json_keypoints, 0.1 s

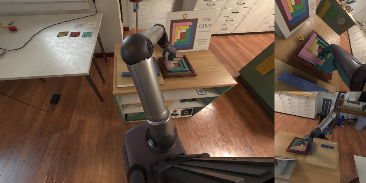R 538 -254 76, 0 1 -100, -19 -98 -1, 19, tips 14 30 124, 24 63 125, 6 64 125, -10 43 56, -22 41 51. Base. Camera 10 134 559, 53 -15 -83, -28 -96 0
{"arm": {"points": [538.1, -254.4, 196.1, 542.0, -234.3, 76.3, 534.6, -272.8, 76.0], "thumb": [14.1, 29.5, 124.2], "index": [23.8, 63.5, 125.2], "middle": [6.3, 64.0, 124.8], "ring": [-10.1, 43.2, 55.9], "little": [-21.8, 41.5, 51.2]}, "base": [0.0, 0.0, 0.000]}

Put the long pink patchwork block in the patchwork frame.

{"arm": {"points": [538.3, -256.5, 182.4, 540.9, -243.9, 62.4, 535.9, -267.5, 62.3], "thumb": [14.8, 40.0, 121.6], "index": [22.5, 59.0, 123.2], "middle": [6.0, 58.5, 122.9], "ring": [-10.2, 43.5, 55.7], "little": [-21.3, 41.1, 51.6]}}
